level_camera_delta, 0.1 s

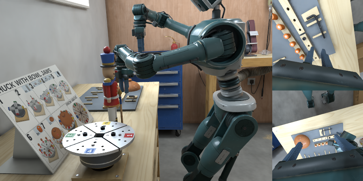R 22 120 1298, 0 100 0, -13 0 -99, 110. L -80 316 1180, 0 100 -1, 72 -1 -70, 25. Base. Camera 403, -1 26 97, 100 6 0

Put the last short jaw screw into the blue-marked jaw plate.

R500500500500500500500 L478506538501489501500 B500500500
